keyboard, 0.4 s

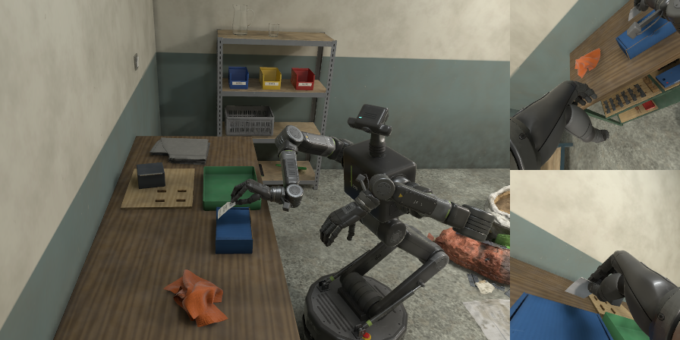R -40 805 1317, -83 56 -5, -56 -82 10, 0, tips 15 39 124, 21 49 125, 4 51 124, -12 46 121, -27 49 109. L 301 789 1085, -3 100 -1, 98 3 19, 70, tips 15 -4 125, 21 -90 125, 4 -89 125, -13 -90 122, -28 -92 108. Base. Camera 967, 2 46 89, 100 -4 0

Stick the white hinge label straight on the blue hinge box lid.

R> d5 f25 w1 q1 l1 L> r1 x1
